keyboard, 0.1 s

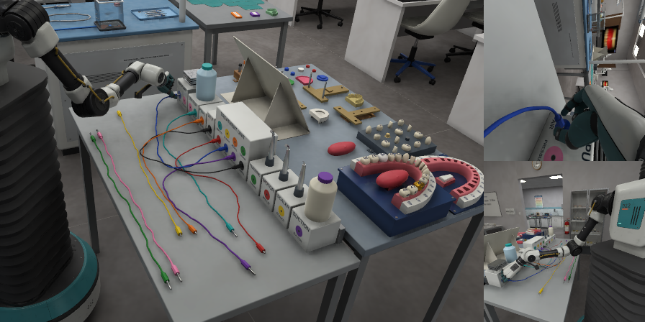R -209 970 1871, 60 73 31, -46 0 89, 12, tips 15 28 125, 15 66 125, 6 44 71, -10 41 62, -22 40 57. Base. Camera 1022, 5 57 82, 100 -9 0

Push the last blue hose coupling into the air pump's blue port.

> x1 ring 0 0 1 little 1 0 1
